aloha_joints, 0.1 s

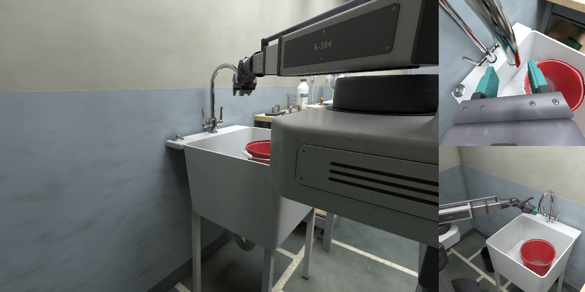R joints 33 80 80 -18 -32 21, 630 -419 538, 62 -61 -50, -70 -71 0, 56. Torso joints 710. Base. Camera 4 448 560, 64 -72 -26, -75 -66 -1
[0.583, 0.080, 0.080, -0.321, -0.560, 0.368, 0.60, 0.710, 0.000, 0.000, 0.000]

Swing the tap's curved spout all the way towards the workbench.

[0.599, 0.090, 0.090, -0.302, -0.554, 0.343, 0.60, 0.711, 0.000, 0.000, 0.000]
